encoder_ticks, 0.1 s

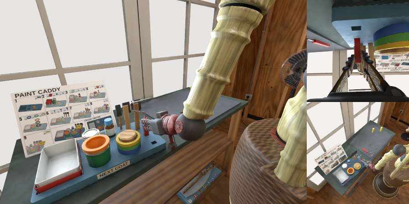R joints -73 -11 82 92 -115 57 163, 379 406 956, 88 25 -41, -27 96 1, 21. Torso joints 264. Base. Camera -153 516 1278, 89 -24 -38, -27 -96 -4
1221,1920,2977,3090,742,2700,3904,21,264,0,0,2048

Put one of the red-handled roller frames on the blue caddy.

1221,1926,2981,3084,741,2699,3908,0,264,0,0,2048
